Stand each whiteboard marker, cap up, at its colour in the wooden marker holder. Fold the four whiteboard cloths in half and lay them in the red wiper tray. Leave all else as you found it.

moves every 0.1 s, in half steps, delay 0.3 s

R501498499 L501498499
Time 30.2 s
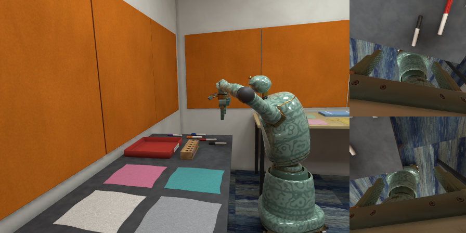C510 R602582724500600499522501598110e643541782 L580578639500600500521500598110e600534571

hold
B503499500
R501500501 L501500501 B506497500
B508496500
B510495500
B513494500
B515493500
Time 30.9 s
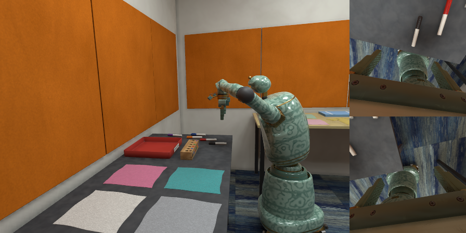C510 R601582724500600499522501598110e641541783 L580578640500600501521500598110e599534572

B517492500
B518492501
L501498499 B519491501
B519491500
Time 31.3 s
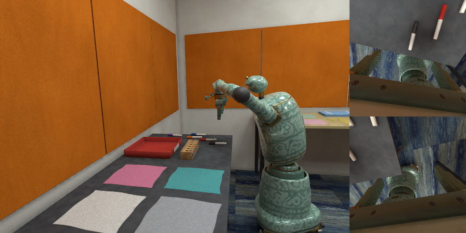C510 R596582728500600499522501597110e637541787 L574578644500600500521500598110e594534576

B520491500
B520490500
B519490500
B518491500
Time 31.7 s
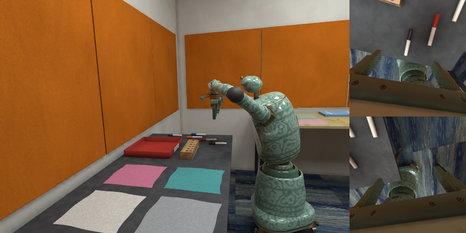C510 R589582734500600499522501598110e629541792 L567578649500600500521500598110e587534581

B517492500
B516493500
B514494500
B512494500
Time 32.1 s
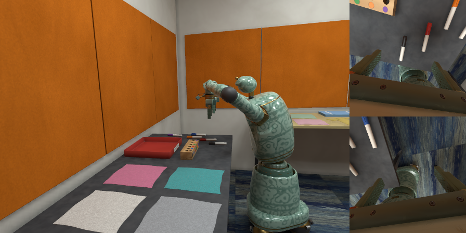C510 R581582740500600499522501598110e622541799 L560578655500600500521500598110e579534587

B510495501
B508497501
B505498500
hold
